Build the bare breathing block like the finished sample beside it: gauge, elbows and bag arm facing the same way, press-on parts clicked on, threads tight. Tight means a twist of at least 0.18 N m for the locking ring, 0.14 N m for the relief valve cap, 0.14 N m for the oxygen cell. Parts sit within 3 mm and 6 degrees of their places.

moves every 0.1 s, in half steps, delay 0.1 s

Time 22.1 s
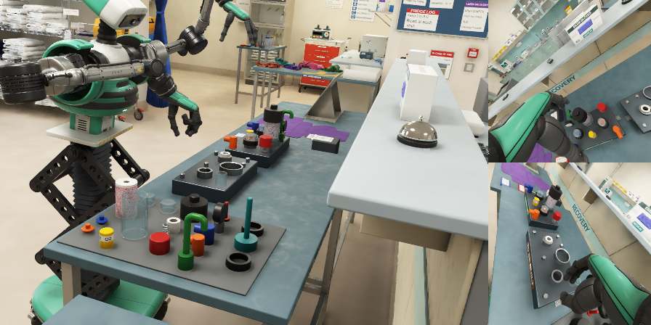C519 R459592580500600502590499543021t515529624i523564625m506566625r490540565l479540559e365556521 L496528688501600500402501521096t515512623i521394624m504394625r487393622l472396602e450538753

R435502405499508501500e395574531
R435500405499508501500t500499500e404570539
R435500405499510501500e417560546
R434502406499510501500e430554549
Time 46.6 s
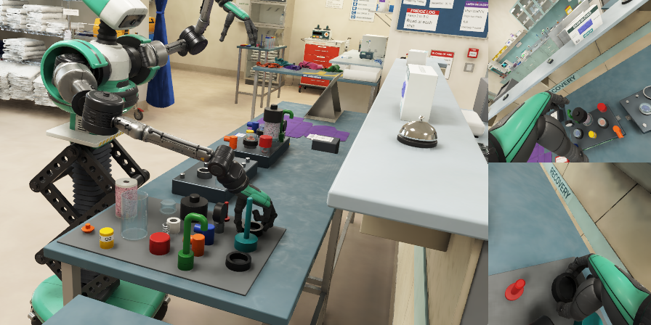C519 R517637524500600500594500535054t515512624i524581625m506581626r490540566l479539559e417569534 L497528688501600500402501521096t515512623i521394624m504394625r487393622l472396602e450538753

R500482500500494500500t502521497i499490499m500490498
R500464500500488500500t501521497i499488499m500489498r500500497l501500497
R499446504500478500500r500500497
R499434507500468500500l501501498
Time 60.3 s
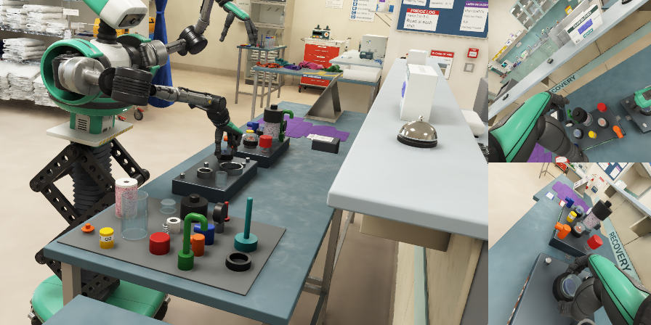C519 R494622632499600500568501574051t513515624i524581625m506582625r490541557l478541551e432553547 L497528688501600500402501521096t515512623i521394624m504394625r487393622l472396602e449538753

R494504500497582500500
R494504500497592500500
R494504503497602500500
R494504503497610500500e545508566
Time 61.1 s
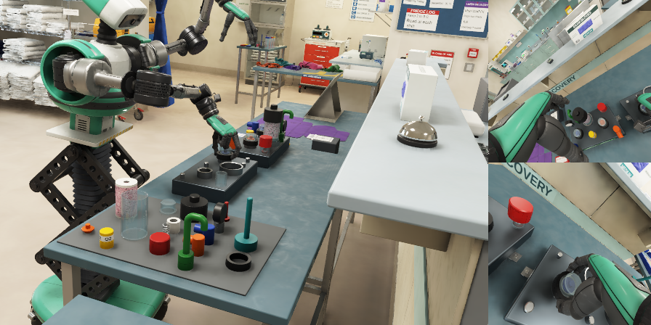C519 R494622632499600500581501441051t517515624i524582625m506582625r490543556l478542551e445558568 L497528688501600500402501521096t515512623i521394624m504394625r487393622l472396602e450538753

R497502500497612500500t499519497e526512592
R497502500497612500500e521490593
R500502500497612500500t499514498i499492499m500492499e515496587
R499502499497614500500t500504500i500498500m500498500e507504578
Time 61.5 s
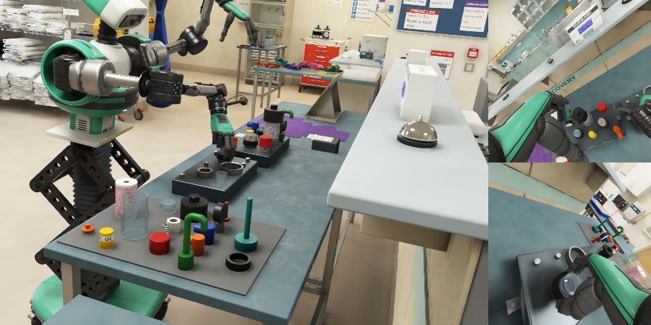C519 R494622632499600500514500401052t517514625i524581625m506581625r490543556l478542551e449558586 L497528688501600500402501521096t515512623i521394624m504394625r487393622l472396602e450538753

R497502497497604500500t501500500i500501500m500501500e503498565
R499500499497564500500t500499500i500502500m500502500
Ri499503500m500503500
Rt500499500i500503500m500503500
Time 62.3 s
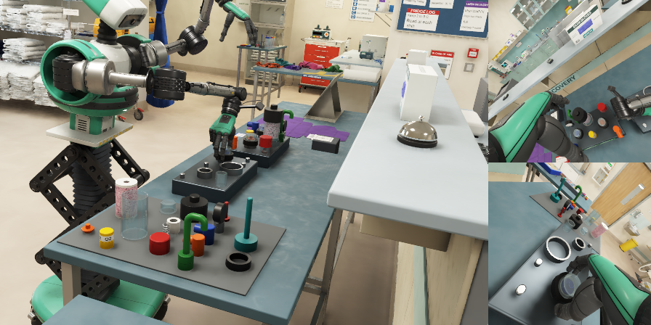C519 R494622632499600500466499406069t516504625i524589625m506589625r490541559l478540554e450558595 L497528688501600500402501521096t515512623i521394624m504394625r487393622l472396602e450538753

Rt499500500
R500498500500490500500r500500502
R500500497500450500500r500500502l500500502e499500469
R500500497500410500500t500501500r500500502
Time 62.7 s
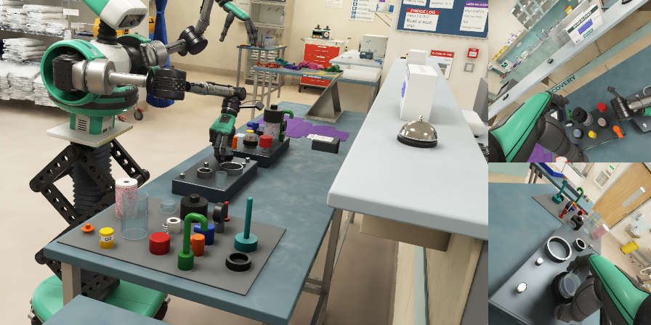C519 R494622632499600499480499402070t515504625i524589625m506589625r490541564l479539557e450558593 L497528688501600500402501521096t515512623i521394624m504394625r487393622l472396602e450538753

R500500497500392500500r500500502l500500502
R500498497500390500500r500500502
R498500496500388500500l501500502
R497502497501388501500
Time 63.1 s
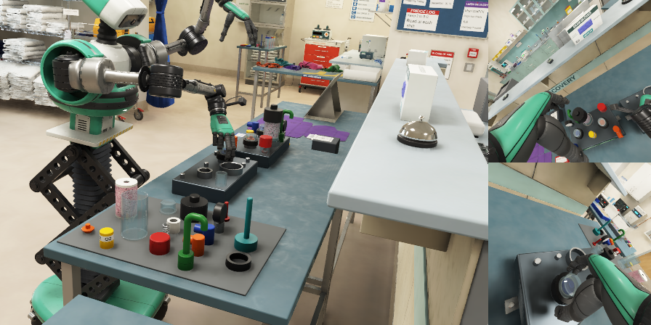C519 R495622632500600499555499417069t515505625i524589625m506589625r490541566l479539559e448553578 L496528688501600500402501521096t515512623i521394624m504394625r487393622l472396602e450538753

R497502497501388501500
R499500499501388501500e464478412
R500500500501388501500
R500500500501388501500e454486420
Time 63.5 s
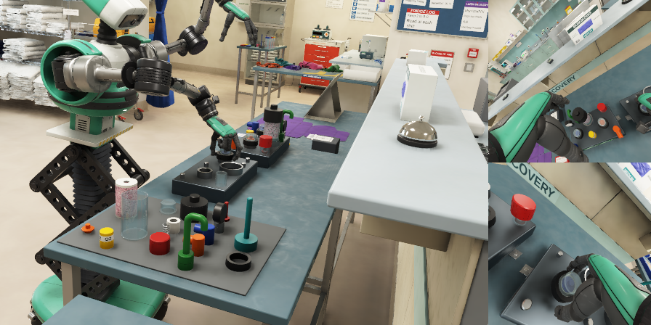C519 R494623631499600498598500483069t515505625i524589625m506589625r490541566l479539560e441549560 L497528688501600500402501521096t515512623i521394624m504394625r487393622l472396602e450538753

R500500500503392500500
R500498500503398500500
R500498500503410503500e476490470
R503498500503422503500
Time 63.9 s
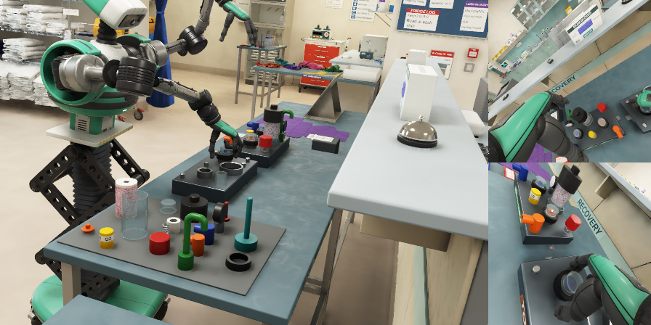C519 R494623631500600498585501553069t515505625i524589625m506589625r490541566l479539560e434547549 L496528688501600500402501521096t515512623i521394624m504394625r487393622l472396602e450538753

R506498500503430500500
R506498500503432500500
R504498501503430500500
R501498501503428500500e506578503
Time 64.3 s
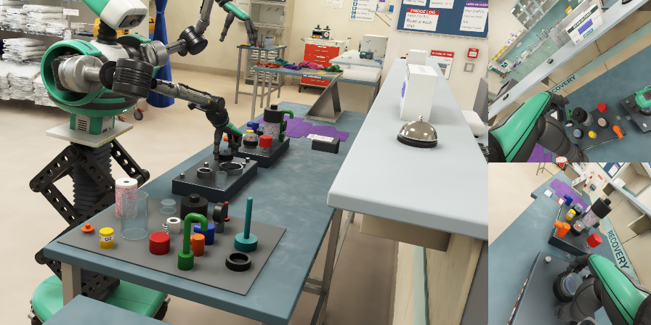C519 R495622632500600499549501587069t515505625i524589625m506589625r490541566l479539560e433551548 L496528688501600500402501521096t515512623i521394624m504394625r487393622l472396602e450538753

R500498500500420500500e512584517
R500498500500408500500
R501498501500396500500
R501498501501388499500e549520586
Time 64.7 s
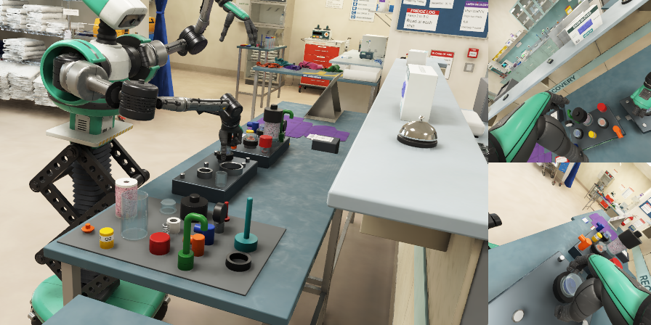C519 R495622631499600499487500599069t515505625i524589625m506589625r490541566l479539560e438565555 L496528688501600500402501521096t515512623i521394624m504394625r487393622l472396602e450538753

R500500500500386500500t500505500i499495500m500495500
R500498500500386500500t500510500i499489500m500489500
R501498501499386499500t500503500i500498500m500498500l500500499e539488626
R503498500499386499500t500509500i500496500m500496500r500500498l500500498
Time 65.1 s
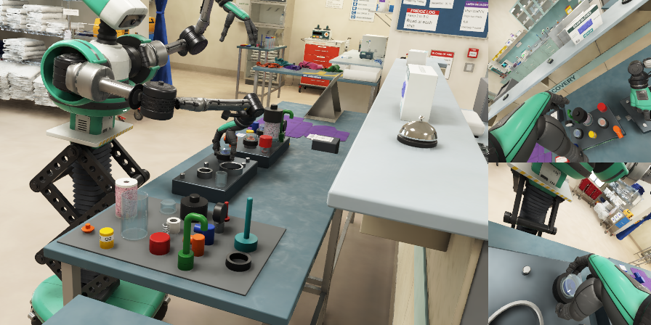C519 R494622632499600501419498559056t515511625i523582625m506582625r490541566l479539560e447566578 L497528688501600500402501521096t515512623i521394624m504394625r487393622l472396602e450538753

R503496500497408497500t500515498i500494499m500494499r500500497l500500497
R500498500496450499500t501521497i499489499m500490498
R500498497496506499500r500500497l501500497
R500498497496562499500t500521496i499489499m500490498r500500497e493500437
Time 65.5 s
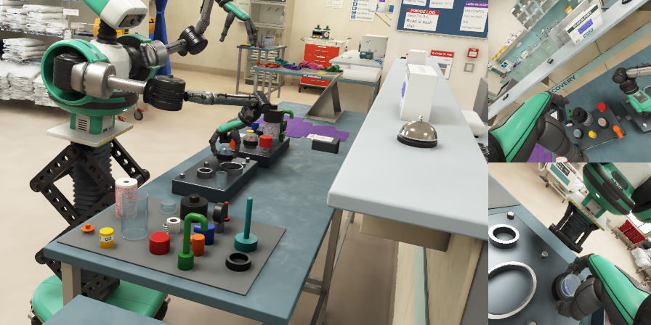C519 R495622632499600501403498526052t516513624i524580625m506581625r490540563l479539557e449565590 L497529688501600500402501521096t515512623i521394624m504394625r487393622l472396602e450538753

R497500497496598499500l501501498
R497500497497610500500t501521497r500500497l500500498e471506378
R497500500500614500500i499490499l500500498
R497500500499614499500e452498384
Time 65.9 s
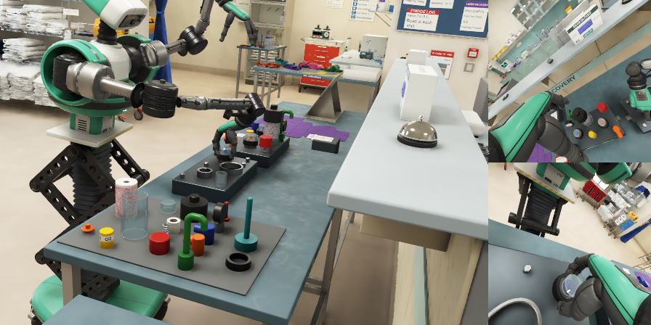C519 R494622632499600499445500584052t514513624i524579625m506580625r490540560l479539554e444566567 L497528688501600500402501521096t515512623i521394624m504394625r487393622l472396602e450538753

R496500499499612499500t503521496i499491499r500501497l500501498
R494502500499610499500e451474414
R496502502500606500500e461452436
R494502500500594500500t505521497r499501499l500501499
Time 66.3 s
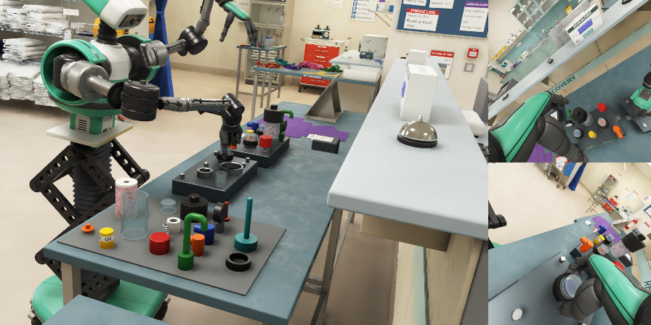C519 R494622632498600499520501598051t513513624i524579625m506581625r491541557l479540552e435561550 L497528688501600500402501521096t515512623i521394624m504394625r487393622l472396602e450538753

R494504500499584499500
R494504500497578500500
R493504502497576500500t505520497i499490499m500489498r500501499l500501499e499476499
R493504502497574500500
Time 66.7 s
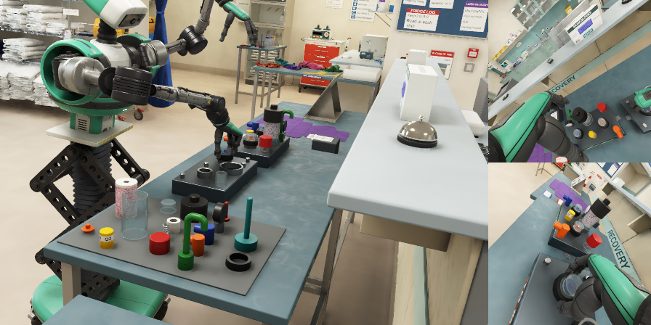C519 R494622632499600500575501566051t514514624i524580625m506581625r490542556l478541551e433552547 L497529688501600500402501521096t515512623i521394624m504394625r487393622l472396602e449537753

R493504502497580500500
R494504500497594500500
R493504502497604500500
R496504502497610500500e547508570
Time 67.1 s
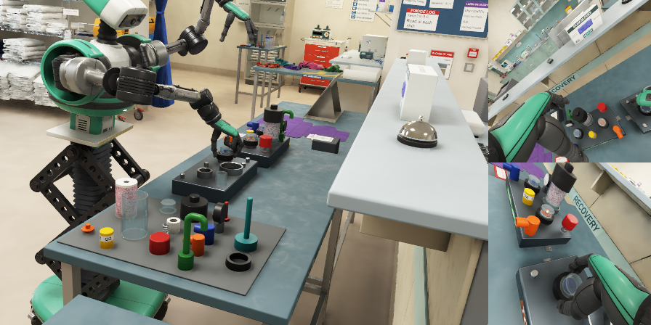C519 R495622632499600500599501515051t516515624i524581625m506582625r490542556l478542551e436554552 L497528688501600500402501521096t515512623i521394624m504394625r487393622l472396602e450538753

R496504502497612500500i498487499r500501500
R496504502496614499500e547514593
R497502500496614502500
R499502501496614502500
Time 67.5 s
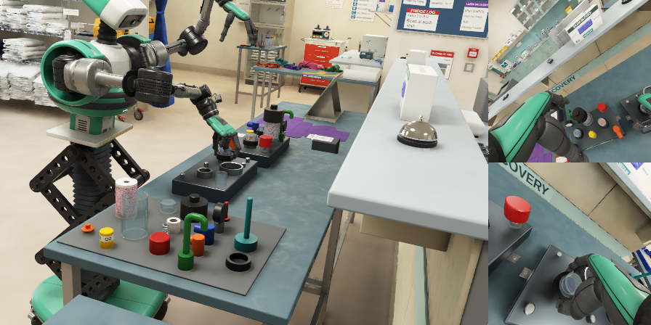C519 R494622632499600500579501439051t517515624i524581625m506581625r490543556l478542551e446557569 L497528688501600500402501521096t515512623i521394624m504394625r487393622l472396602e450538753

R497502500496614502500e525508597
R497502500497612500500e518486593
R499502499497614500500
R497500497499616499500e506512571
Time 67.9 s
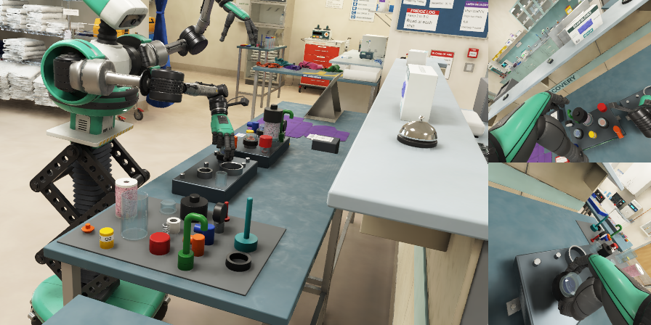C519 R494623632499600500511500401050t509515624i525581626m506581625r490543556l478542551e449559587 L497528688501600500402501521096t515512623i521394624m504394625r487393622l472396602e449537753

R499500499499598499500t513519497e502498557
R506498500499556499500t517519498m500492499
R511498497499522499500t518514499i498491499m500497500
Rt516509500i498493499m500499500
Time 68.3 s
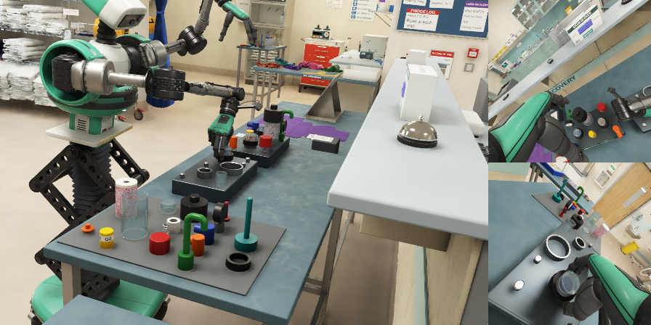C519 R493623633498600500468499405046t506517623i524580626m506577625r490543556l478542551e450559594 L496528688501600500402501521096t515512623i521394624m504394625r487393622l472396602e449538753

Rt514505500i498495499m499500500
Rt512504500i498496499m499500500
Ri499494499r500499501l500500501
Rt512512499i499492499m500497500
